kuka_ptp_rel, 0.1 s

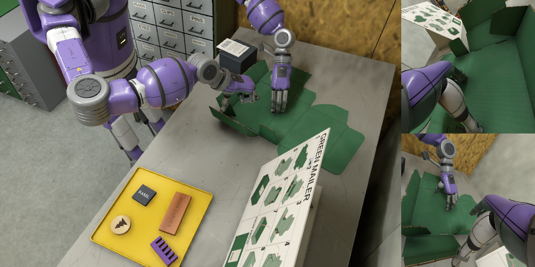R joints 94 40 -89 102 66 -45 21, 513 -27 171, 7 7 -100, 67 74 9, 70, tips 15 -13 123, 15 102 125, 6 44 74, -10 40 66. L joints 84 38 -97 58 128 -43 -73, 558 191 15, 3 -2 -100, -37 93 -3, 96, tips 13 13 121, 21 -106 124, 4 -106 125, -13 -107 122. Torso joints 505. Base. Camera 799 -704 914, -35 53 -77, 87 50 -5

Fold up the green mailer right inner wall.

R: PTP_REL {A1 0.52, A2 -0.83, A3 -0.05, A4 -2.81, A5 4.82, A6 -0.77, A7 -6.53}
R: GRIP(70.1)
L: PTP_REL {A1 0.17, A2 0.56, A3 -0.54, A4 1.43, A5 -0.56, A6 1.60, A7 2.18}
L: GRIP(88.9)
